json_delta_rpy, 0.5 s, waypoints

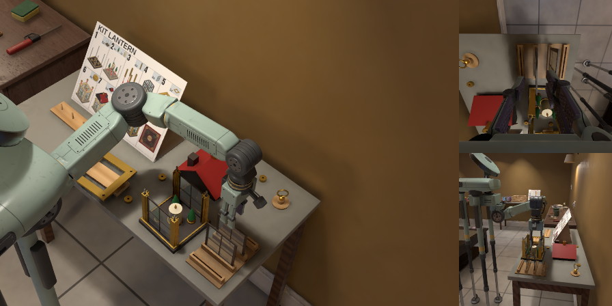R 544 -417 181, 0 1 -100, -99 15 0, 40. Base. Camera -303 -812 1504, 59 30 -75, 54 -84 8

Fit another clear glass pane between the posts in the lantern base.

{"arm": {"position": {"x": -0.1, "y": -3.3, "z": -15.7}, "rotation": {"roll": -0.3, "pitch": -0.2, "yaw": 0.2}}}
